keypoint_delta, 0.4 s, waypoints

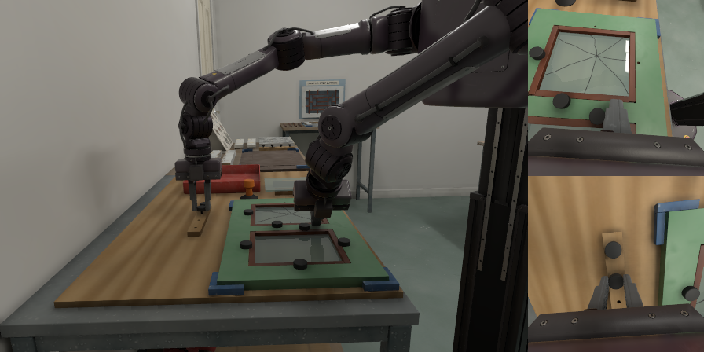R -169 284 882, 0 100 0, 100 0 2, 23. L 112 283 757, -1 78 62, 100 1 1, 0. Camera 330, 0 23 97, 100 2 0

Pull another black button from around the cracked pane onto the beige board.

R500506500488501500510501500 L501513501504503496495503496
